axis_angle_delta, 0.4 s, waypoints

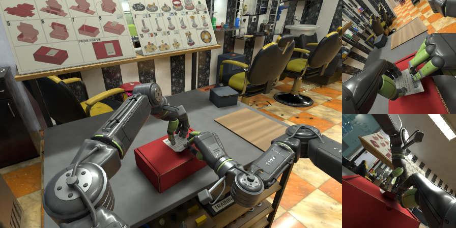R 510 -35 962, 86 0 -51, 51 1 86, 0, tips 15 40 124, 24 49 125, 6 52 125, -10 43 56, -22 42 51. L 569 -28 958, 0 -1 -100, -33 94 -1, 36, tips 15 -21 125, 21 -72 125, 4 -72 125, -13 -73 122, -27 -75 109. Base. Camera 88 255 1366, 77 -41 -49, -49 -87 -3

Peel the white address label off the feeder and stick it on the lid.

right position: 0.0 0.1 0.0; rotation: -0.54 0.15 0.83 0.1; thumb: 0.3 1.3 -0.4; index: -0.3 -0.6 -0.2; middle: -0.1 -0.6 -0.3; ring: 0.0 0.0 0.0; little: 0.0 0.0 0.0
left position: 0.0 0.3 -2.1; rotation: -0.38 -0.83 0.41 0.3; gripper: 3.6; thumb: 0.0 0.0 0.0; index: 0.0 0.0 0.0; middle: -0.1 0.0 0.0; ring: 0.0 0.0 0.0; little: 0.0 -0.1 0.0
base: 0.0 0.0 0.0
